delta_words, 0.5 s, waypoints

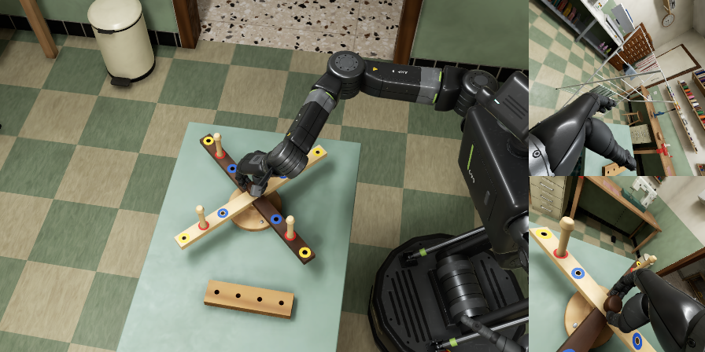R -81 1353 850, -1 100 -1, -80 0 60, 27, tips 15 24 124, 24 65 126, 6 66 125, -10 41 57, -21 40 52. L 308 1087 326, -95 6 32, 28 -34 90, 96, tips 15 12 123, 21 -106 124, 4 -106 125, -13 -107 122, -28 -104 102. Base. Camera 1464, -3 84 55, 100 4 0

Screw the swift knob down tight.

R up 1 cw 5 open 3t500497500i500502500m500501500r500500500l500499501 L up 1 away 1 tipaway 0 B500500500
